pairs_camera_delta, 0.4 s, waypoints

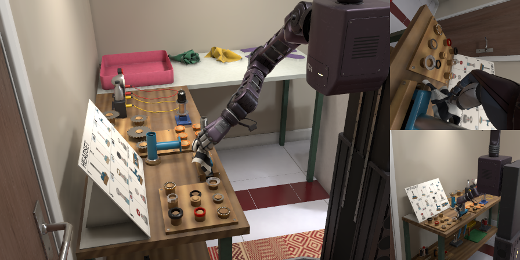R 32 60 1273, -54 57 62, -46 42 -78, 0, tips 13 35 104, 19 44 106, 3 41 105, -11 38 102, -23 40 92. Base. Camera 1557, -4 -89 -46

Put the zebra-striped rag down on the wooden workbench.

position x=-60 y=-29 z=-28 rotation rx=-12.3 ry=+17.0 rz=-15.1 thumb thumb_x=+5 thumb_y=+36 thumb_z=-23 index index_x=-4 index_y=-24 index_z=-13 middle middle_x=+1 middle_y=-9 middle_z=-6 ring ring_x=+0 ring_y=+1 ring_z=+1 | base forward=+0 left=+0 turn_left=+0.0
